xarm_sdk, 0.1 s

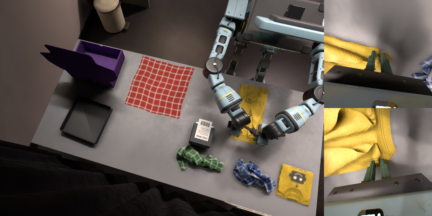R 651 -69 817, 1 7 -100, 100 2 1, 15. L 659 65 816, 0 -4 -100, 100 2 0, 15. Base. Camera 1022 -335 2142, -28 -12 -95, -29 96 -4
right.set_servo_cartesian([651.3, -69.0, 817.0, 179.6, -4.2, 91.0])
right.set_gripper_position(119)
left.set_servo_cartesian([658.9, 64.8, 816.4, -179.8, 2.3, 90.9])
left.set_gripper_position(117)
base.move(0.0, 0.0, 0.0)

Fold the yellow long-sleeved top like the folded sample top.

right.set_servo_cartesian([648.6, -68.9, 813.0, 180.2, -4.2, 91.0])
right.set_gripper_position(81)
left.set_servo_cartesian([656.5, 65.8, 812.3, -179.6, 2.3, 91.0])
left.set_gripper_position(86)
